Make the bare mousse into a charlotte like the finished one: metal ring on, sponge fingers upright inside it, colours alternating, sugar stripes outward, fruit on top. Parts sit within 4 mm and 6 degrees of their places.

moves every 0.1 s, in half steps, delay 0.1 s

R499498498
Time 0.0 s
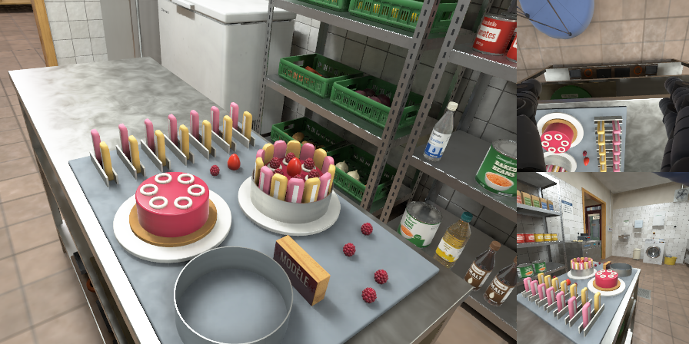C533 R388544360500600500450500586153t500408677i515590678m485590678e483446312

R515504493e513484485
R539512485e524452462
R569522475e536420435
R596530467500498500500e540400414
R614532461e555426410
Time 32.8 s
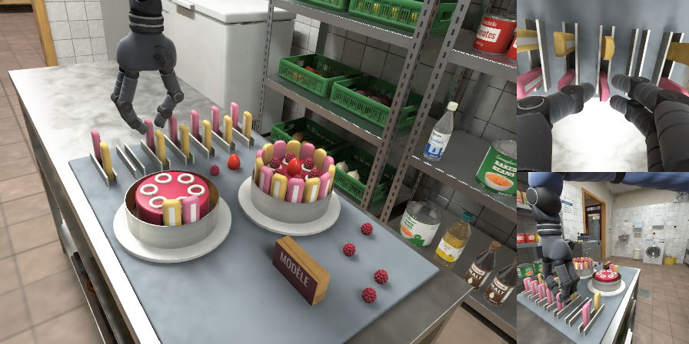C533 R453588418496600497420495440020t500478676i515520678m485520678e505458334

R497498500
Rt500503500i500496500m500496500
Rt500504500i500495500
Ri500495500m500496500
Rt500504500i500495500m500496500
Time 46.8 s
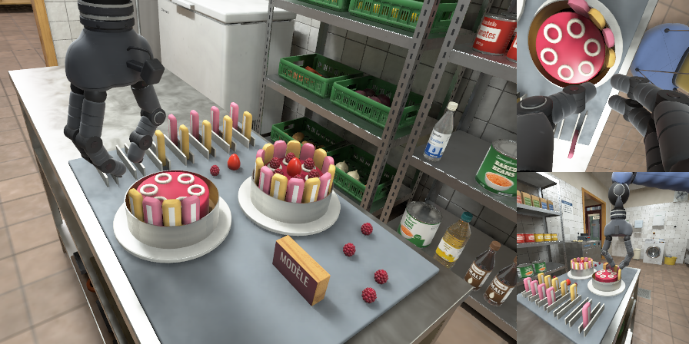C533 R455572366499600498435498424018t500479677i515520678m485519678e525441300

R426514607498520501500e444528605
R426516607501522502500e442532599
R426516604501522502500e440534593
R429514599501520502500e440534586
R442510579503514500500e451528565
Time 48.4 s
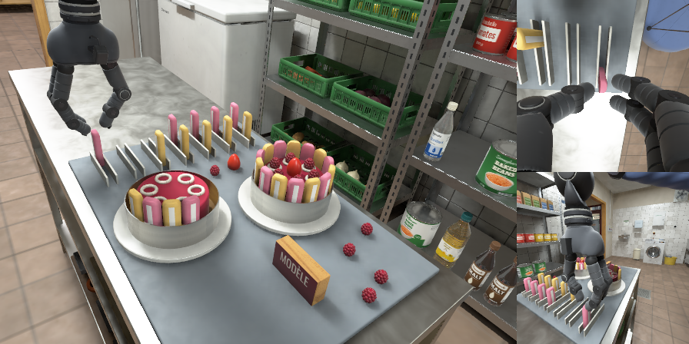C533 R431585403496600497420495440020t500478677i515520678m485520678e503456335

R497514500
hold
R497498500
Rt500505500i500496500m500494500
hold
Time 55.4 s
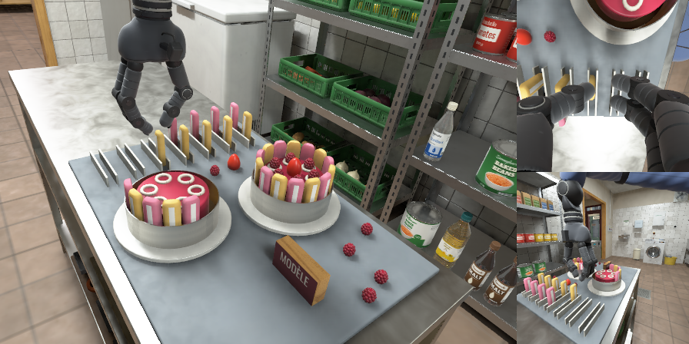C533 R460578404496600496419495441020t500478677i515520679m485521679e515451321

R499502526
hold
hold
hold
R497520500500496500500
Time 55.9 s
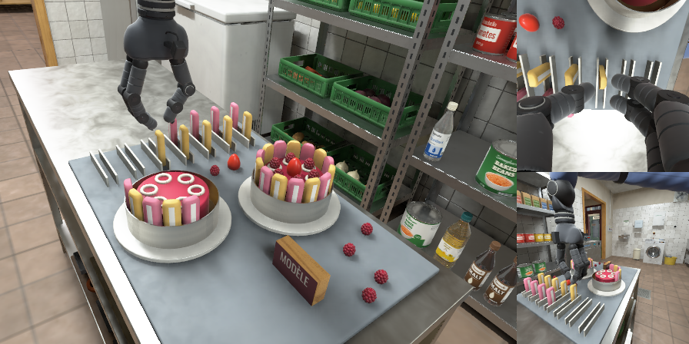C533 R461578408497600497419496441020t500478677i515520679m485521679e514452323

R499542498
R499544498500498500500
R497532500
R496516498
hold
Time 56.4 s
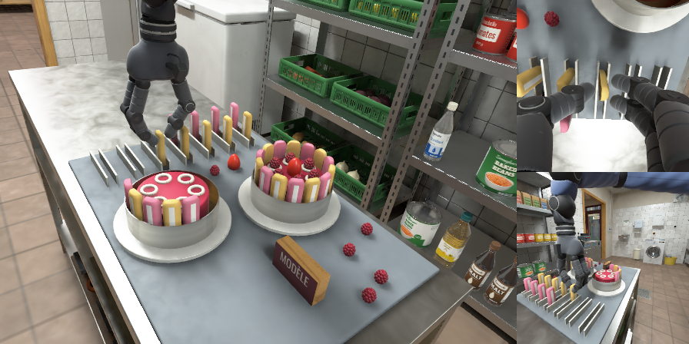C533 R461588407496600497420495440020t500478677i515520679m485521679e514458325

hold
Rt500505500i500495500m500494500
R498498501i500494500
Rt500505500i500494500m500493500
Rt500505500i500493499m500493499
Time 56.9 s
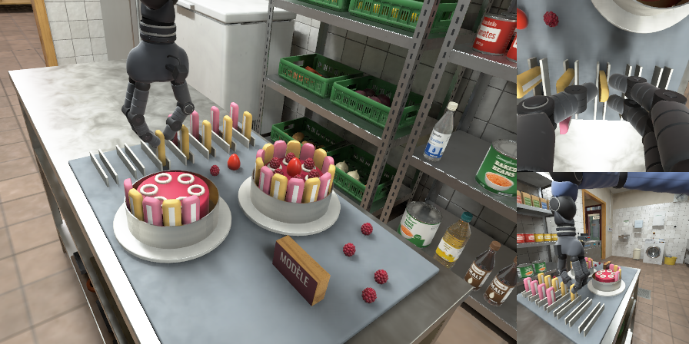C533 R461588407496600497420495440010t500483677i515515679m485515679e515458325

Rt500505500i500494499m500493499
Rt500501500i500494500m500497500
Rt500503498i500498499m500498499
Rt500506497i500497498m500495498
Rt500510496i500495497m500494497
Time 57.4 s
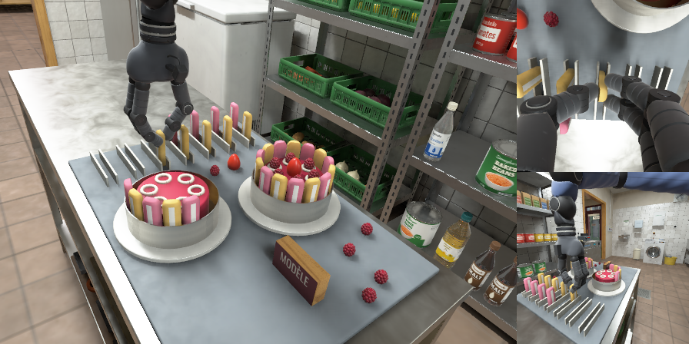C533 R461588407497600497420495440005t500484677i515512678m485512679e515458325

Rm500494497
hold
Rt500508497i500494498
Rm500493498
hold
hold
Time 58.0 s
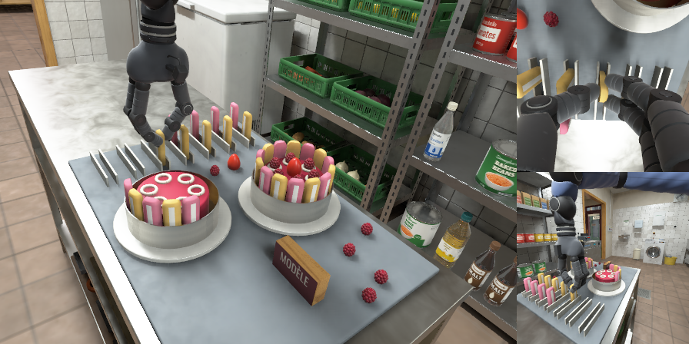C533 R461588407497600497420495440004t500486677i515512678m485512678e515458325

R497468500
R498440494500502500500e501464484
R495424464500520500500e517454459
R493424428500540500500
R496436400500552497500
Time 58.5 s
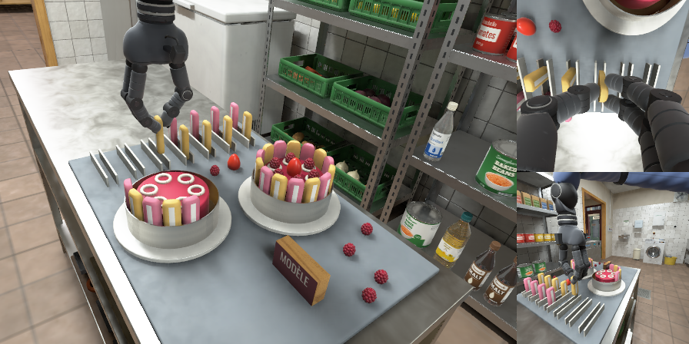C533 R460575402496600498414496449004t500485677i515511678m485512679e519449315

R497452384499558498500
R495460381497558500500e550490414
R494462386497556500500e540482417
R492472410497540500500e522470436
R493486438496520501500e504460456
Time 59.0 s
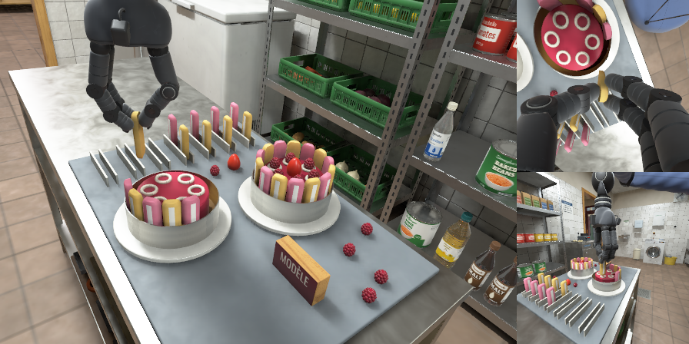C533 R459563371497600502400498498004t500485677i515511678m485512679e530443293

R494494469496508501500e499472478
Re501492492
R500498500
hold
hold
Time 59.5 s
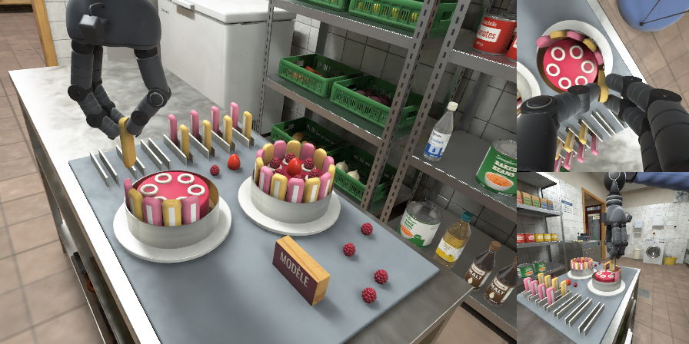C533 R459562365497600500400497504004t500485677i515511678m485512679e529438290

R494498499
hold
R493498500
hold
hold
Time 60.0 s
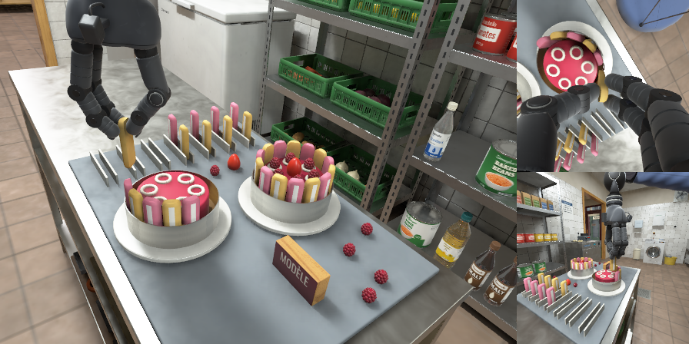C533 R458562365497600500400497504004t500485677i515511678m485512679e529438291

hold
R496512501500498500500
R496526501499494498500
R497538502497492500500
R497544502497494500500
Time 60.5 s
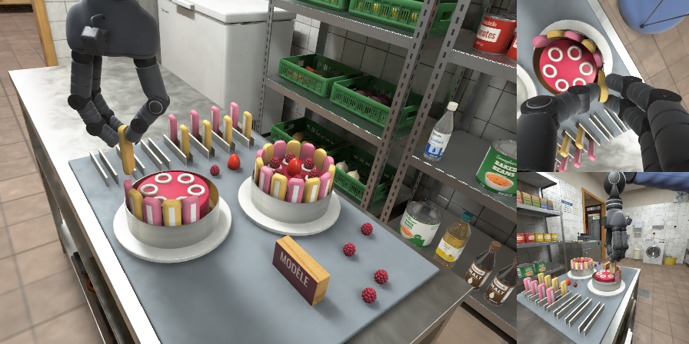C533 R458567366497600499400497500004t500485677i515511678m485512679e529442294

R497554500500496500500
R497556500e508538514
R496550498
R496540501
R496526501
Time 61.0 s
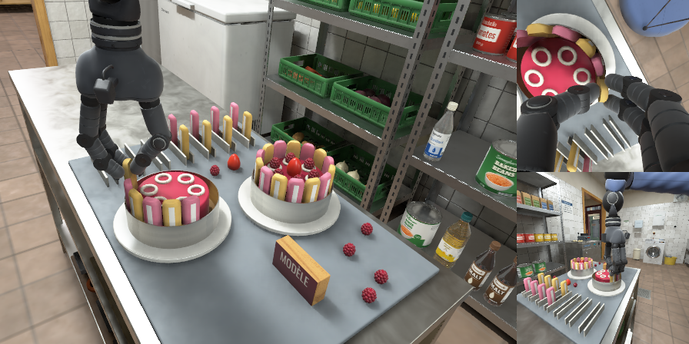C533 R458581366497600498400497498004t500486677i515512678m485512679e530451299

R497514500
R497506500
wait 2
Rt500506498i500496498m500495498
Rt500502499i500498499m500498499
Rt500499500i500501500m500501500
Rt500498500i500502500m500502500
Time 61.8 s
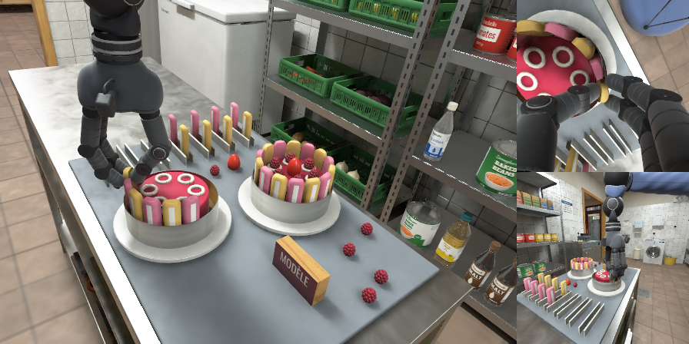C533 R458583366497600499400497498005t500485676i515512678m485512679e531453299

Rt500497500i500503500m500503500
Rt500496500i500504500m500504500
Rt500496500i500505500m500505500
Rt500498500
Rm500502499
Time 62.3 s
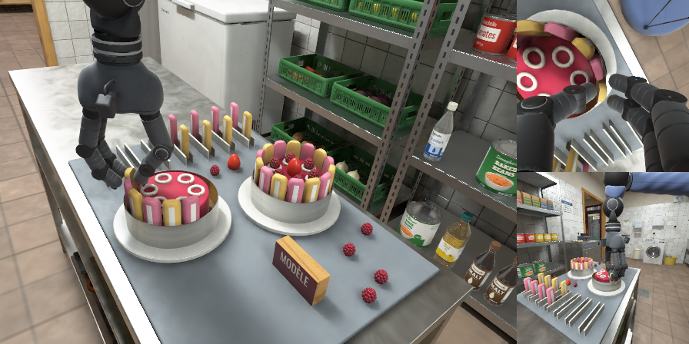C533 R458584366497600499400497498016t500480677i515518678m485518679e531453299

hold
R497492500
R497468500
R498444507500498500500
R500442543500488500500e479460509
R501458584500476500500t500498500i500502500m500502500e465468539
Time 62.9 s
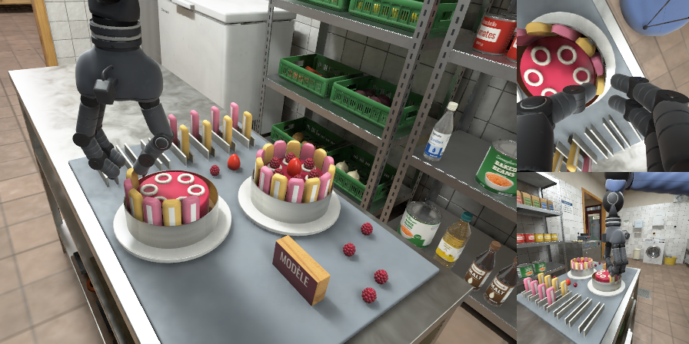C533 R458576367497600499400497496016t500480677i515519678m485519678e529447299

R504484615500466500500e458490564
R506508626500460500500e455508577
R505516629501460502500e449514582
R505516629503460500500e443514581
R507514628503460500500e438514580
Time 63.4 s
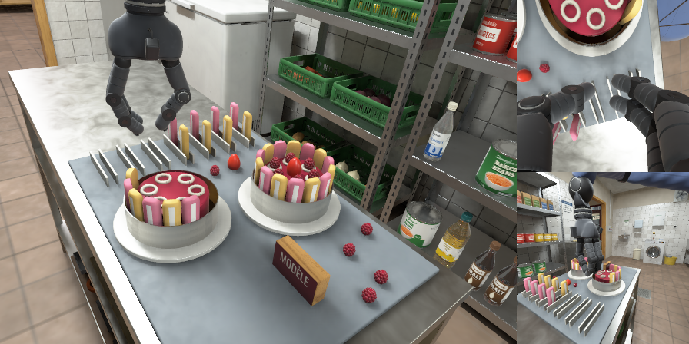C533 R461575400496600497407495463020t500478677i515521678m485520678e514446320

R505514622503462500500e435514577
R503510596504474499500
R501508567504486499500
R501504532
R500500507
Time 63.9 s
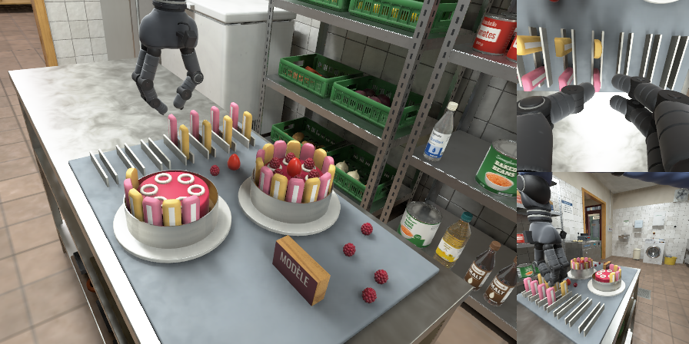C533 R462578426496600496420495441020t500478677i515521678m485520678e501449334

hold
hold
hold
hold
R500498500
R500498500
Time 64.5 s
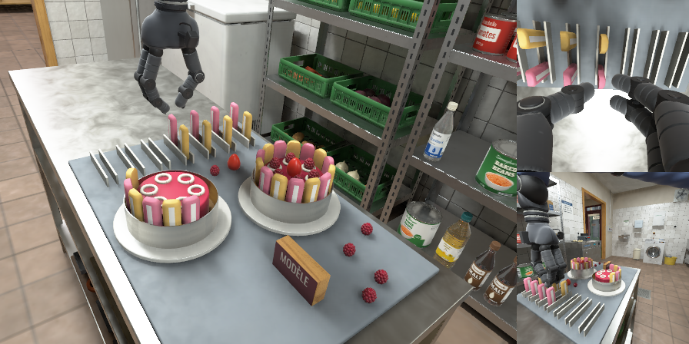C533 R463578427496600498419496441020t500478677i515521678m485520678e502449334

hold
hold
R497522500500498500500
R500544500500494500500
R500544500
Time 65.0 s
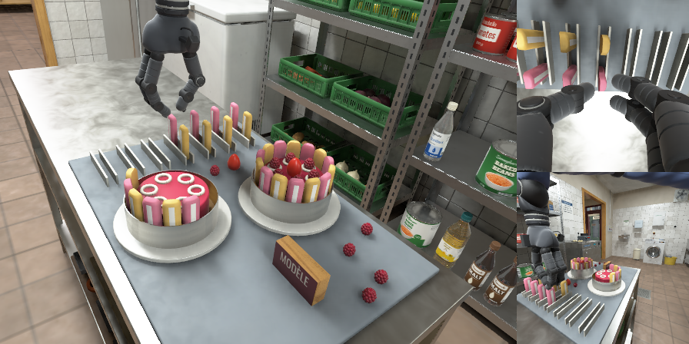C533 R463584426496600497421495439020t500478677i515521678m485520678e502453335

R498530501
R497514500
R497502500
hold
Rt500504500i500495500m500496500
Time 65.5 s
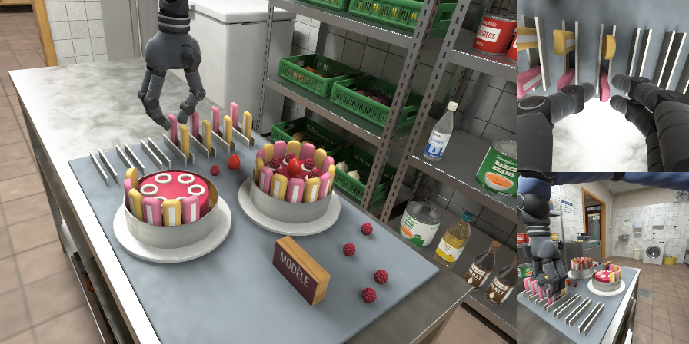C533 R463588427496600497421495439020t500478677i515521678m485520678e502456336

Rt500505500
Rt500505500i500494500m500496500
Rt500505500i500494500m500495500
Rt500505500i500494500
Rt500505500i500494500m500495500
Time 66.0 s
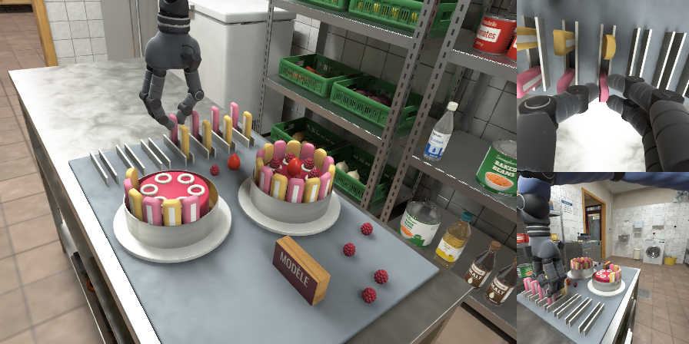C533 R463588427496600497421495439007t500485677i515513679m485514678e502456336

Rt500501500i500498499m500499500
Rt500503498i500496498m500498499
Rt500506497i500495497m500496498
Rt500509496i500493497m500494497
Rm500495498
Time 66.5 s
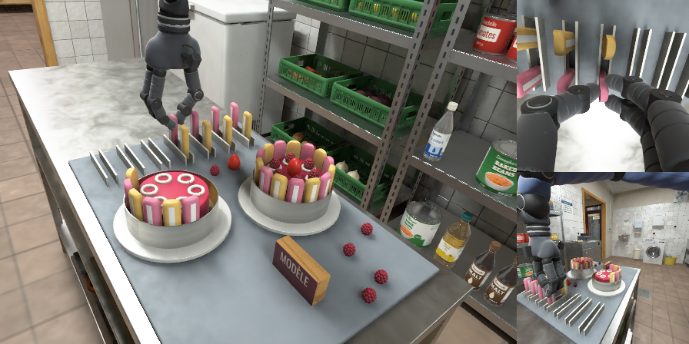C533 R463588427496600497421495439004t500486677i515512678m485513678e502456336

hold
hold
R497468500
R496436495500504500500e496460488
R496408478499524498500
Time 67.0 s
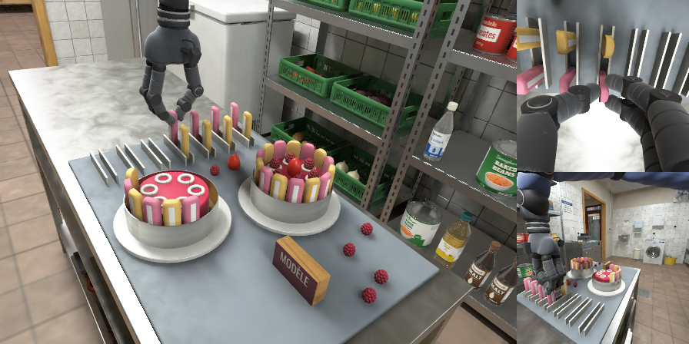C533 R463581426496600498420496440004t500486676i515512678m485513678e502451334

R495396454499548498500
R497420417500564500500
R498452388500574500500e573492414
R497476374497576500500e571506415
R493486372497576500500e569512415
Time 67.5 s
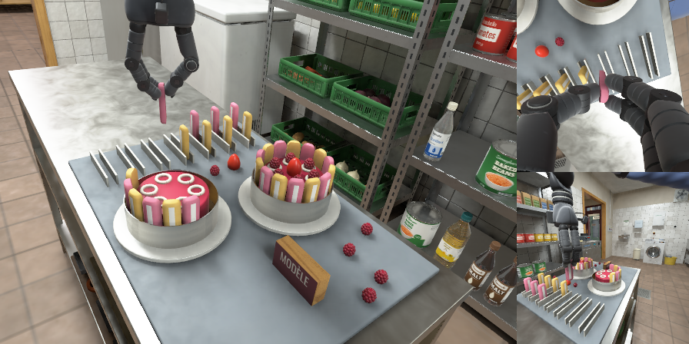C533 R462563402497600501400497496004t500486676i515512678m485513678e518444313

R492490373497576500500e561516418
R491490379496570501500e551508421
R493496402496548501500e526478438
R495500434497524500500e509468458
R495500466497510500500e504484479
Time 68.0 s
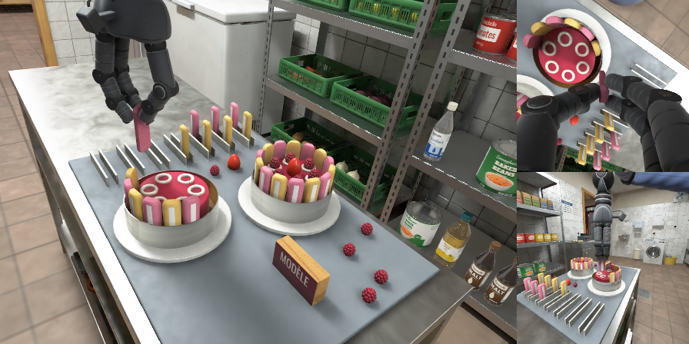C533 R461561374498600503411497546004t500486676i515512678m485513678e528440294

Re505502494
hold
R498498501498500501500
R497500500
R496512498
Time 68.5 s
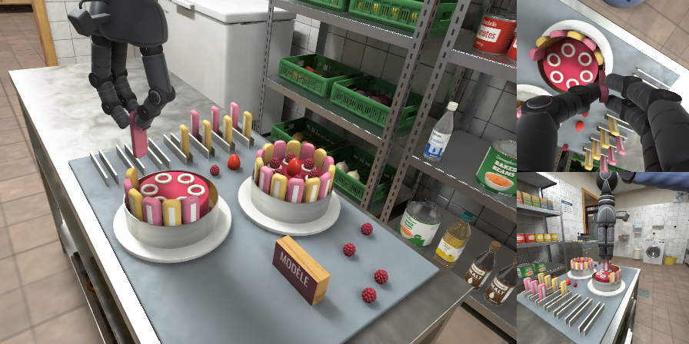C533 R461562373497600501412497547004t500486676i515512678m485513678e528440294

R497524500497502500500
R498536501497504500500
R497546500e504528515
R497554500500502500500
R497556500
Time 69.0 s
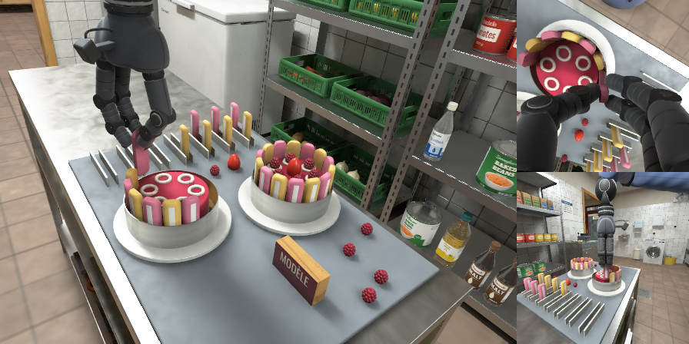C533 R461573373497600500413498549004t500486676i515512678m485513678e529447298

R497550500
R496540501
R496526501
R497514500
R497504500
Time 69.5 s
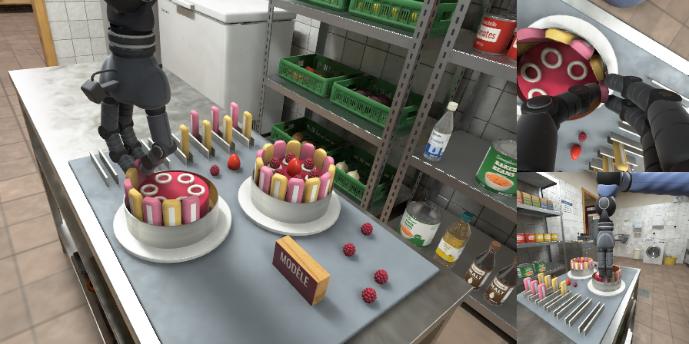C533 R461584372497600500413498549004t500486676i515512678m485513678e530455301

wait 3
Rt500504499i500497499m500497499
Rt500499500i500499500m500499500
Rt500498500i500502500m500502500
Rt500497500i500503500m500503500
Rt500497500i500504500m500504500
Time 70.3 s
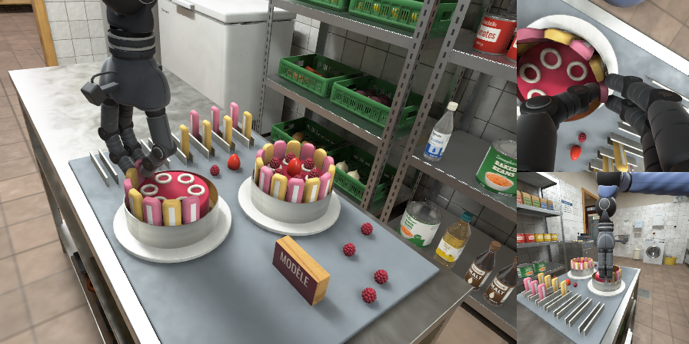C533 R461584372497600500413498549007t500484677i515513678m485514678e530455301

Rt500497500i500504500m500504500
Ri500504500m500502500
Rm500501500
R497482500t500499500
R497450500e495464486
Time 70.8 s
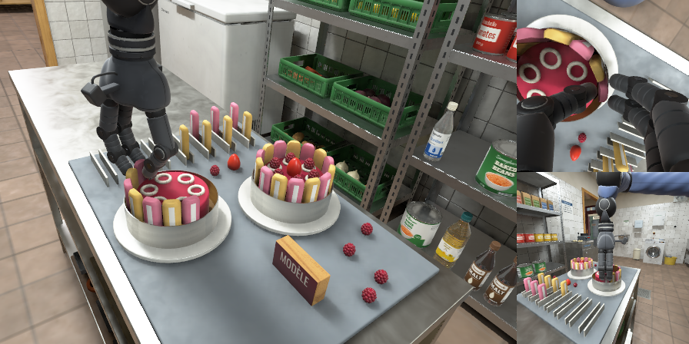C533 R461584372497600500413498549015t500481677i515518678m485518678e530454300

R503438523500482500500t500497500i500502500m500503500
R510452560500450500500
R518480587500428500500i500502500e458464544
R521502597501422502500e451468555
R519510598501422502500e454484558
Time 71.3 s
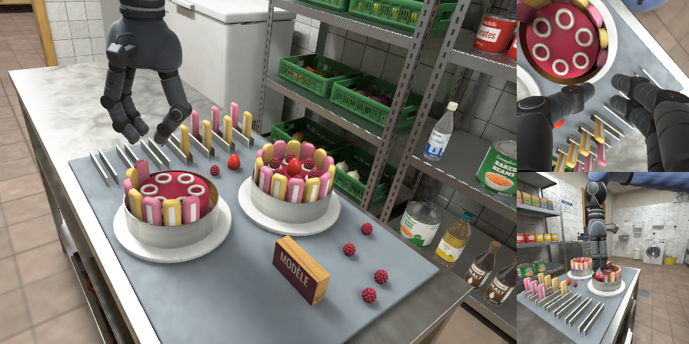C533 R464573387497600499401497511020t500478677i515520678m485521678e521443308

R520514593501422502500e456496558
R520514593503422500500e453500561
R517514582503438500500e455504557
R512512569503458500500
R507506542503478500500
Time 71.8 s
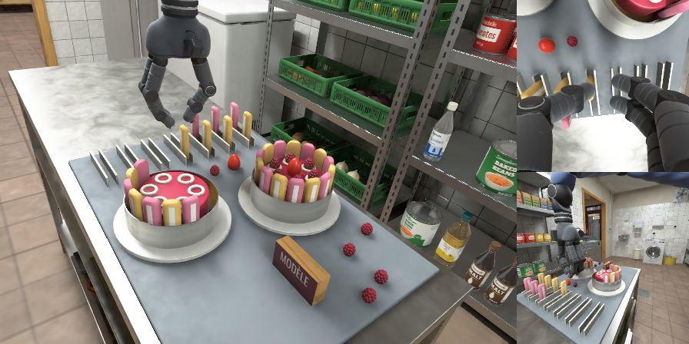C533 R471578412496600497416495446021t500478677i515521678m485521678e508442324

R501502514502492499500
hold
hold
R497520500502500499500
R497542500502498499500
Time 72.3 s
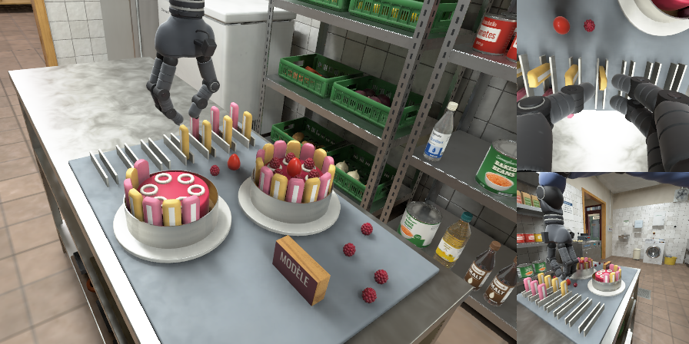C533 R472579415497600497420496441021t500478677i515521678m485521678e507443326

R497544500500498500500
R497532500
R497516500
hold
hold
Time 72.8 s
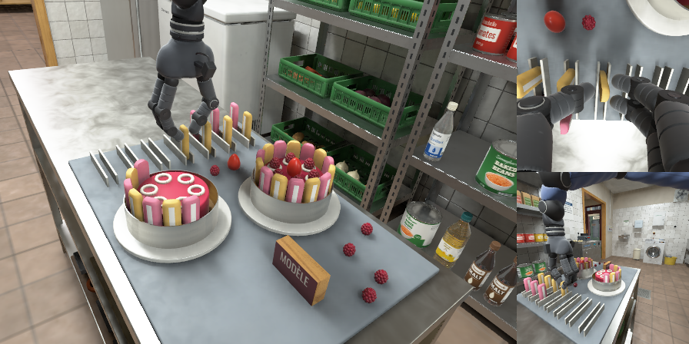C533 R472588415497600497420496440021t500478677i515521678m485521678e508449328

Rt500504500i500495500m500496500
R497498500t500505500i500494500
Rt500505500i500494500m500496500
Rt500505500i500494500m500496500
Rt500505500i500494500m500496500
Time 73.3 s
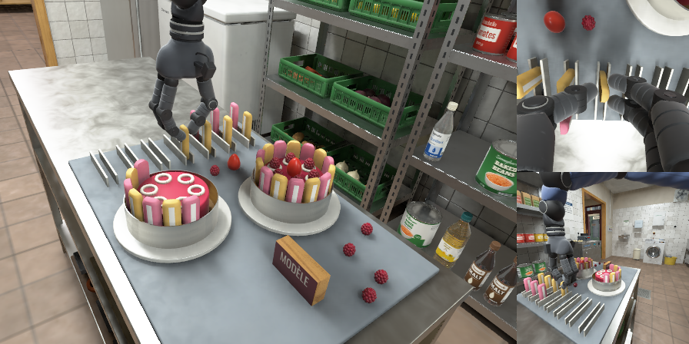C533 R472588415497600497420496440011t500483677i515515678m485517678e508449327

Rt500505500i500494500m500496500
Rt500500499i500499499m500495500
Rt500503498i500497498m500499499
Rt500506497i500495497m500498498
Rt500509497i500494498m500497498
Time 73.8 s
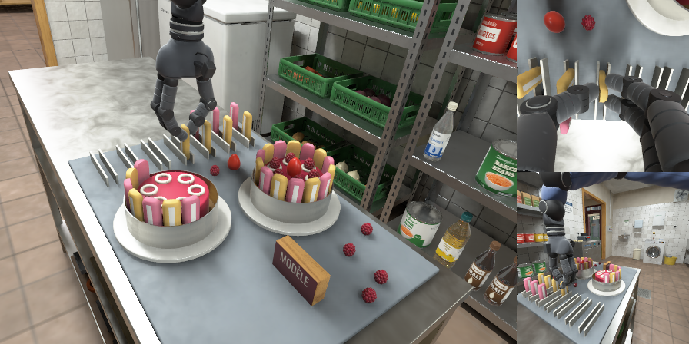C533 R472588415497600497420496440006t500485676i515512678m485514678e508449327

hold
Rt500507498i500494498m500496499
hold
hold
R497472500
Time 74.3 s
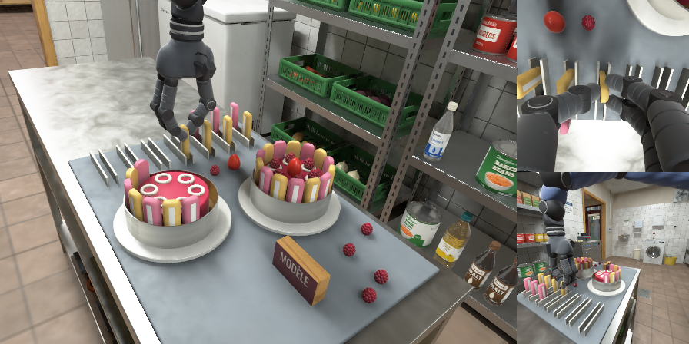C533 R472588415497600497420496440004t500486677i515512678m485514678e508449327

R498446497500504500500e498468487
R496432485500524500500e508466474
R494434469500548500500e524480462
R492448453499568498500e538496454
R491466442499578498500t500507497i500492497m500494498e544508452
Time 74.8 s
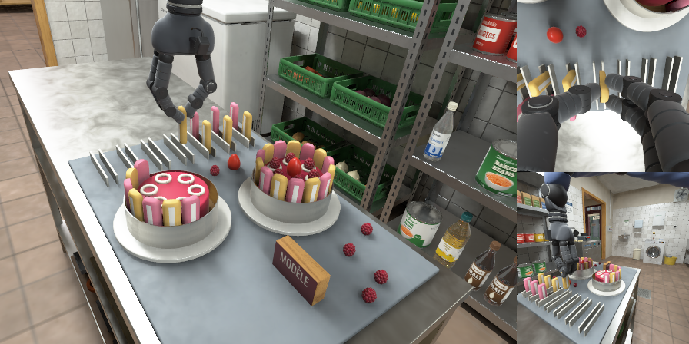C533 R471573410496600499407496463004t500486677i515512678m485514678e513441318

R488474438499580498500e542508450
R487474437497580500500e541510451
R487474437497580500500e538512454
R487474437497580500500e533508455
R487472437497580500500e530504454
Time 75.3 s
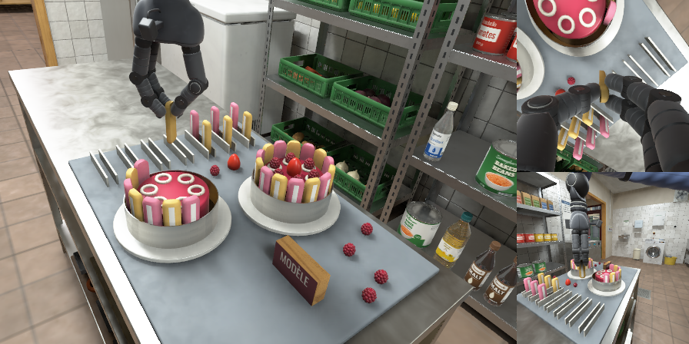C533 R468566393497600502408497539004t500486677i515511678m485514678e524443303

R488474438497576500500e527504457
R489482446497558500500e522502463
R490490457497536500500
R492496476498516501500
hold
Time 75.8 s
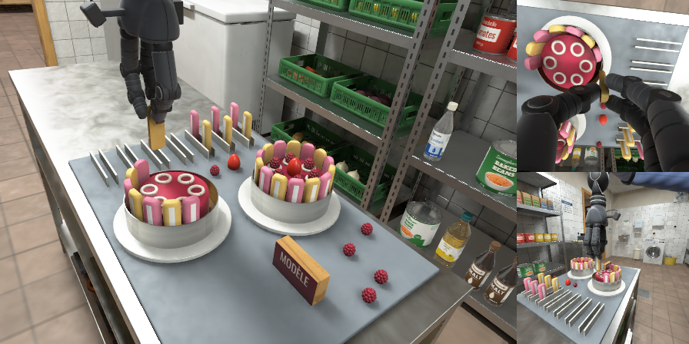C533 R466561378499600502441497581004t500486677i515511678m485514678e529443294

hold
R498498501
R497500500499500498500
R497510500499502498500
R497524500500504500500
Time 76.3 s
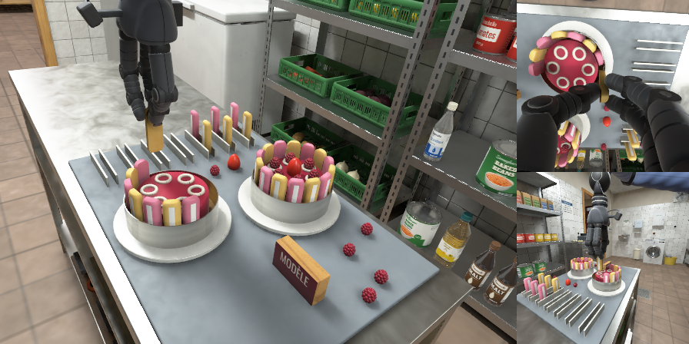C533 R466562378498600502441498581004t500486677i515511678m485514678e529443295

R497538500500504500500
R497546500502504499500
R496554501
R496556501e505536514
R497550500
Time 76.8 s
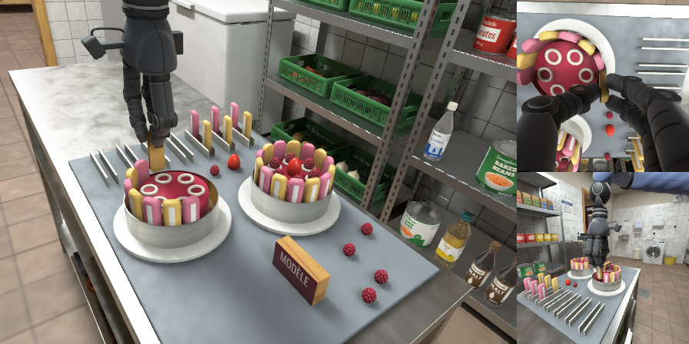C533 R466575378499600502444498583004t500486677i515511678m485514678e531453299

R497538500
R496526501500500500500
R497514500
R497506500
hold
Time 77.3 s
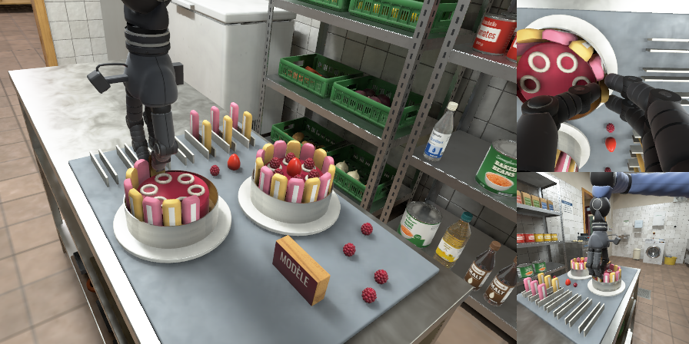C533 R466584378499600502444498583004t500487676i515511678m485514678e531457301

hold
Rt500505498i500495499m500496499
Rt500502499i500498499m500499499
Rt500499500i500501500m500501500
Rt500498500i500502500m500502500
Rt500497500i500503500m500503500
Rt500496500i500504500m500504500
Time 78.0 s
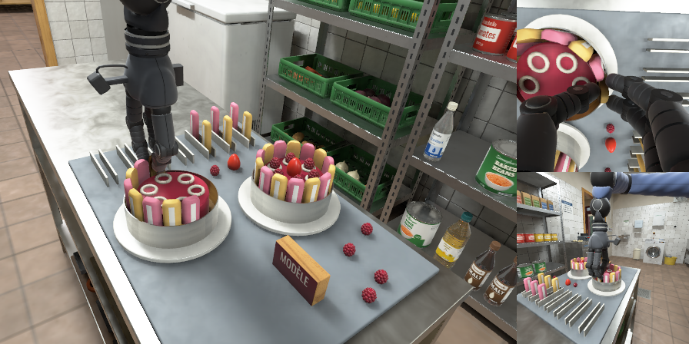C533 R466584378499600502444498583008t500484677i515514678m485516678e531457301

Ri500505500
Rm500501500
R497492500t500499500
R497470500t500499500
R498448504500496500500
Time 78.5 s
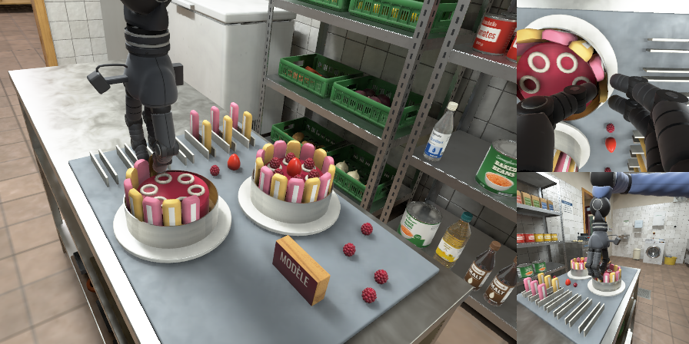C533 R466581378499600502444498583015t500481677i515518679m485518678e531456300

R502442529500476500500e484462505
R505450559500452500500t500498500i500502499m500502500e470452523
R508476580500434500500e457456543
R508500590500424500500i500502500e457474553
R510510593501420502500e454492562
